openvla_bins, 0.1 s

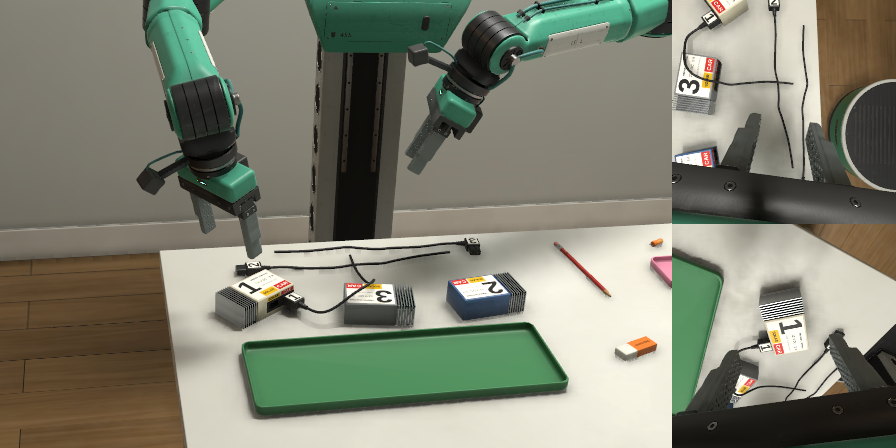R -145 16 1531, 12 77 62, -73 -36 59, 84. L 120 -100 1682, -51 77 39, -1 -46 89, 44. Camera 865, 5 -89 -46

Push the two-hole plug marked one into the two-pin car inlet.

128 128 128 128 128 128 194 128 128 128 128 128 128 102
